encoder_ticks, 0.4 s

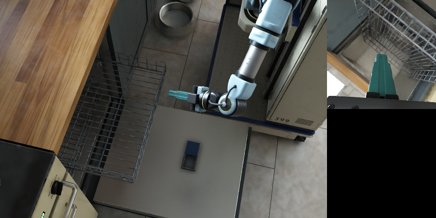R joints -4 39 -14 94 -54 72 88, 665 -394 777, -26 -83 -50, 83 8 -56, 0. Torso joints 397. Camera 1310 -268 1934, -44 -11 -89, -24 97 0
2007,2491,1885,3116,1439,2866,3048,0,397

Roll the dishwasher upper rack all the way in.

2006,2488,1884,3116,1439,2869,3044,0,355
